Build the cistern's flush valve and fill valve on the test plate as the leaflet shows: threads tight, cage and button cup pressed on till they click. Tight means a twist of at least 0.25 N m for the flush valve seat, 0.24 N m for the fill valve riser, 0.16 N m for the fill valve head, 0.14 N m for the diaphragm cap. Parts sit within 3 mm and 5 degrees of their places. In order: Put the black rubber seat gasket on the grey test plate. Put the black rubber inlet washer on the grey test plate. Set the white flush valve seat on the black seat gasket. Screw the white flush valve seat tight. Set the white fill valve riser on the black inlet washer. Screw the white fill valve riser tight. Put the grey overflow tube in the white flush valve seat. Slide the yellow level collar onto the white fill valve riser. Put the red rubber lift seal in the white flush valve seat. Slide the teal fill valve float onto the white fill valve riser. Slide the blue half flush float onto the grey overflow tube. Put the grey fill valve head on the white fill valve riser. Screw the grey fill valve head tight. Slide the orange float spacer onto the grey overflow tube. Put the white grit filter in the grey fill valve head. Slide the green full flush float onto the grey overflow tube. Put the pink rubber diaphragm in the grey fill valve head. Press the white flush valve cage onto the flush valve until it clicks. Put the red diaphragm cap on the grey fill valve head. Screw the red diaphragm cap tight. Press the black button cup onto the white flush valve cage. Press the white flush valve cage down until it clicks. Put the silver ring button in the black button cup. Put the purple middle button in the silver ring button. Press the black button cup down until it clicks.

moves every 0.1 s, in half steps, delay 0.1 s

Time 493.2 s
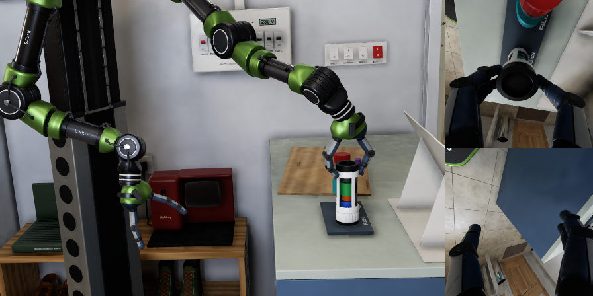C515 R447656634555583496578450538126t500425646i512574647m488574647e353565657 L573617616499600501600501505049t500533644i512466646m488466646e504535680

hold
hold
hold
L497494503t500475493i500522495m500522495
L497496503t500491498i500508499m500508499
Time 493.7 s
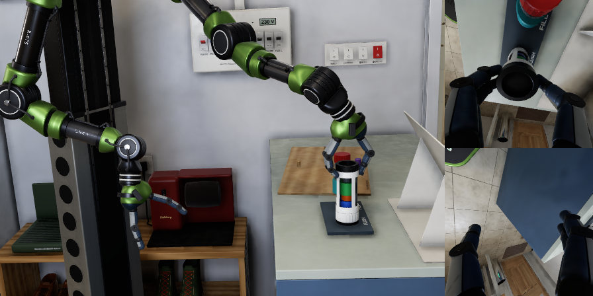C515 R447656634555583496578450538126t500425646i512574647m488574647e353565657 L573617616499600501600501505050t500533644i512466646m488466646e504535680

Lt500501500i500499500m500499500
L497494503t500502500i500498500m500498500
L499480501t500502500i500497500m500497500
L499464504t500503500i500496500m500496500
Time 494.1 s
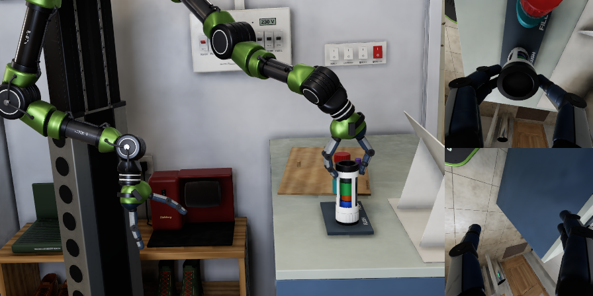C515 R447656634555583496578450538126t500425646i512574647m488574647e353565657 L573616616500600501600500505055t500536645i512463646m488464646e503535680

L499450513t500509500i500491500m500492500
L500442525i500493500m500493500
L503446557500498500500i500496500
L506454588500496500500t500502501
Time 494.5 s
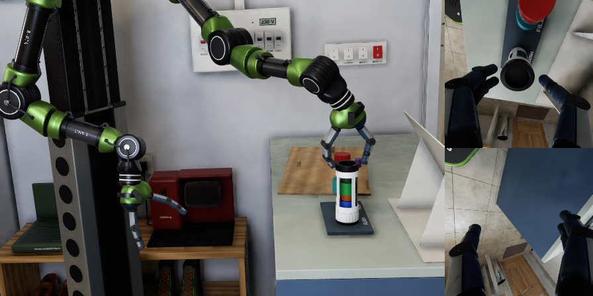C515 R447656634555583496578450537126t500425646i512574647m488574647e353565657 L573608619500600500600500505070t500544645i512456646m488457646e501542685

L510468617500492500500
L512480636500488500500
L513490646500484500500
L513496648500482500500
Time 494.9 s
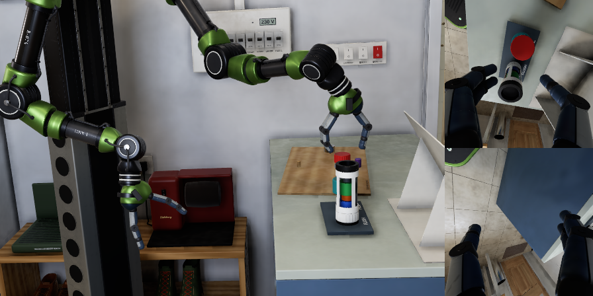C515 R447656634555583496578450538126t500425646i512574647m488574647e353565657 L575604638500600500599500511071t500545646i512456646m488457646e497554698

L515500650501482501500
L515504650501480501500
L513508648501480501500
L513510648500478500500
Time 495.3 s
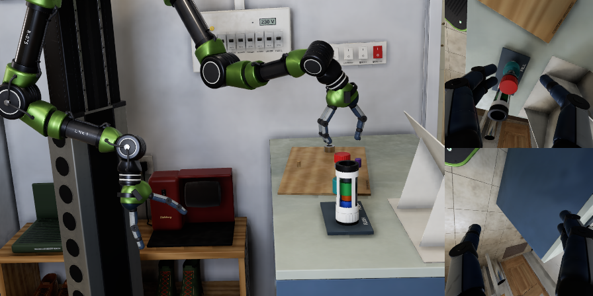C515 R447656634555583496578450538126t500425646i512574647m488574647e353565657 L578604661500600500598500521071t500545646i512456646m488457646e493561710

L513510648500478500500
L513512648500478500500
L513514648501478499500
L513514648501478499500
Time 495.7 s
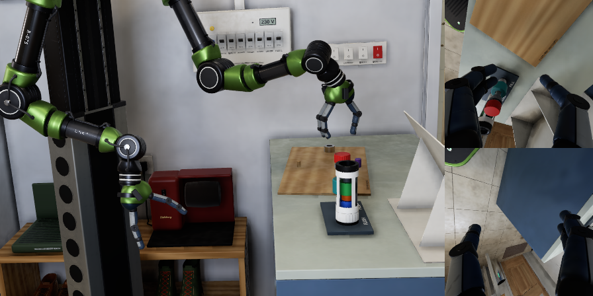C515 R447656634555583496578450538126t500425646i512574647m488574647e353565657 L581607687500600499594500534071t500545646i512456646m488457646e490566721

L513514648501478499500
L515516647500478500500
L515518647500480500500
L515518647501480501500
